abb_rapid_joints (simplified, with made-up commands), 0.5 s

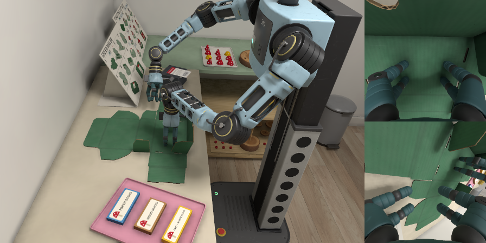R joints 63 47 -98 73 124 -48 -104, 487 -178 813, -1 61 -80, -29 76 58, 41, tips 19 -29 113, 19 29 113, -19 29 113, -19 -29 113. L joints 32 13 -62 84 33 -89 -35, 407 28 777, 0 0 -100, 3 100 0, 65, tips 19 41 131, 19 -39 131, -19 -42 131, -19 39 131. Torso joints 759. Base. Camera 403 960 1558, -3 -80 -60, -100 1 5
T_ROB_R: MoveAbsJ [63.3,46.9,-98.0,73.1,124.0,-47.9,-104.3], v10, fine, tool0;
T_ROB_R: g_MoveTo 41.4;
T_ROB_R: Set_thumb [18.6,-28.7,113.1];
T_ROB_R: Set_index [18.6,28.9,113.4];
T_ROB_R: Set_middle [-18.6,28.8,113.4];
T_ROB_R: Set_ring [-18.6,-28.7,113.4];
T_ROB_L: MoveAbsJ [31.6,13.1,-61.9,84.3,33.5,-89.3,-35.1], v10, fine, tool0;
T_ROB_L: g_MoveTo 64.7;
T_ROB_L: Set_thumb [18.7,41.5,130.6];
T_ROB_L: Set_index [18.6,-39.4,130.7];
T_ROB_L: Set_middle [-18.6,-41.9,130.9];
T_ROB_L: Set_ring [-18.6,39.1,130.7];
Set_torso [759.3];
Set_base [0.0,0.0,0.0];

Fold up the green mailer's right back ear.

T_ROB_R: MoveAbsJ [60.9,43.6,-96.2,66.1,129.1,-47.7,-92.9], v60, fine, tool0;
T_ROB_R: g_MoveTo 41.3;
T_ROB_R: Set_thumb [18.6,-28.6,113.0];
T_ROB_R: Set_index [18.6,29.2,113.8];
T_ROB_R: Set_middle [-18.6,29.2,113.8];
T_ROB_R: Set_ring [-18.6,-28.9,113.7];
T_ROB_L: MoveAbsJ [31.2,13.1,-62.2,82.8,33.3,-87.9,-35.7], v20, fine, tool0;
T_ROB_L: g_MoveTo 72.1;
T_ROB_L: Set_thumb [18.7,44.3,130.6];
T_ROB_L: Set_index [18.6,-44.0,131.5];
T_ROB_L: Set_middle [-18.6,-43.6,131.1];
T_ROB_L: Set_ring [-18.6,43.4,130.7];
Set_torso [758.4];
